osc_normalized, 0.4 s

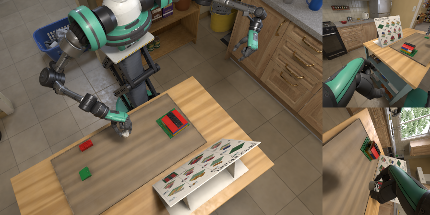R 423 -343 1031, 54 -22 -81, 36 93 -1, 15, tips 15 26 124, 16 66 125, 7 45 63, -10 42 56, -22 41 51. L 477 373 1060, -28 -50 -82, -87 49 0, 38, tips 15 -10 124, 15 -84 125, 6 -43 74, -10 -40 66, -21 -39 59. Base. Camera 892 -485 2014, -40 31 -86, 66 75 -4

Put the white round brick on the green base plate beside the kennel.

[0.005, 0.574, -0.081, -0.005, 0.003, 0.431, 0.99, 0.000, 0.000, 0.000, 0.000, 0.000, 0.000, 0.000, 0.000, 0.000, 0.000, 0.000, 0.000, 0.000, 0.000, 0.000, 0.000, 0.000, 0.000, 0.000, 0.000, 0.000, 0.20, 0.000, 0.000, 0.000, 0.000, 0.000, 0.000, 0.000, 0.000, 0.000, 0.000, 0.000, 0.000, 0.000, 0.000, 0.000, 0.000, 0.000, 0.000]
